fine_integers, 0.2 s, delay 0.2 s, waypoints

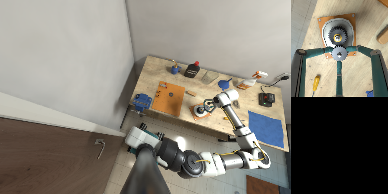R 535 -352 102, 0 0 -100, 99 14 0, 44, tips 0 -28 199, 25 14 199, -25 14 199. Base. Camera 26 15 1096, 32 17 -93, 46 -89 -1
53456,-35158,10172,-20530,-23752,68,4391,0,-2763,19911,2476,1429,19901,-2530,1384,19927,0,0,0

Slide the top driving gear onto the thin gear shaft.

53536,-35182,9741,-20533,-23765,61,2935,0,-1248,19530,1276,129,19501,-1003,63,19426,-1,88,1
